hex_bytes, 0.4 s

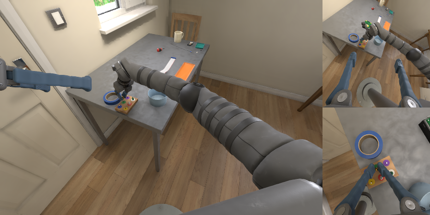R -232 559 597, -30 92 27, 65 0 76, 9. L -234 205 261, 32 66 67, 95 -22 -24, 124. Camera 625, 0 74 67, 100 0 0

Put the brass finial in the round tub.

54799E5968047FB807FF3800800800800800800000
